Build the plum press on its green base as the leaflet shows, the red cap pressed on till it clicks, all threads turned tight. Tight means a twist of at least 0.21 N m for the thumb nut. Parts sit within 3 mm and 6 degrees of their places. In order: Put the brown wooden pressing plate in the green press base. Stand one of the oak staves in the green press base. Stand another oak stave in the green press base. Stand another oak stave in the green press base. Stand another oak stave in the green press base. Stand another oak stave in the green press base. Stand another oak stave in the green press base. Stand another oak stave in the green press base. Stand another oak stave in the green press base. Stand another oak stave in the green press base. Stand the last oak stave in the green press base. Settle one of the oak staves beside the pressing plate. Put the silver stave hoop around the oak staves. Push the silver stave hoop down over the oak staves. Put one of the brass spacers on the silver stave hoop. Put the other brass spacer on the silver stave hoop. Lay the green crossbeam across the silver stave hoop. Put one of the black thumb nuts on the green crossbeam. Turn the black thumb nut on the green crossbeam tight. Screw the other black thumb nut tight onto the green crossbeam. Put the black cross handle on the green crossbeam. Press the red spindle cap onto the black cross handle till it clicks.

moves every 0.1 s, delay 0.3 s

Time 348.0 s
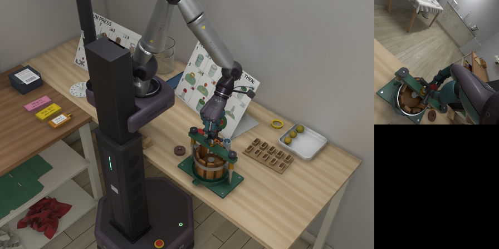C543 R529786544495600502445499417013t516532624i523559626m506559625r490543556l478542551e493666590

hold
hold
hold
R499504501
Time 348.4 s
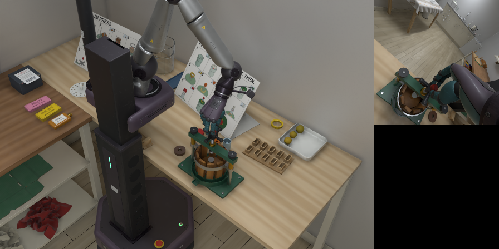C543 R529786544496600501445498417013t516531624i524558625m506559625r490543556l478542551e493667590

R499500501
R499498501
R498496501
hold
Ri497487495m499489495
R498497500
hold
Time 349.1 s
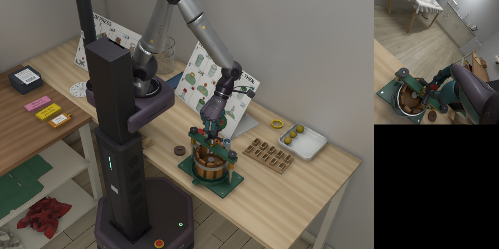C543 R529786544495600501445499417013t516531624i524559626m506559625r490543556l478542551e492666590

hold
Rt500512497i499493498m500495498
Rt500501500i501500500m501500500
R498497501t500498500i500502500m500502500
Rt500497500i500504500m500504500
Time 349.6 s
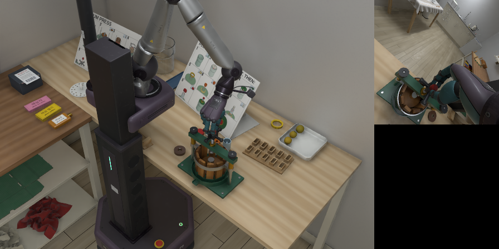C543 R529785544495600502445499417013t516531624i523559626m505559625r490543556l478542551e492666590

Rt499491499i500512499m499511499r500499502l500499501
Rt499489499i500513499m500511500r500497503l501498505
Rt499494500i500509500m501508500r500498506l500499504
Rt500499500i499502500r500499504l501498504
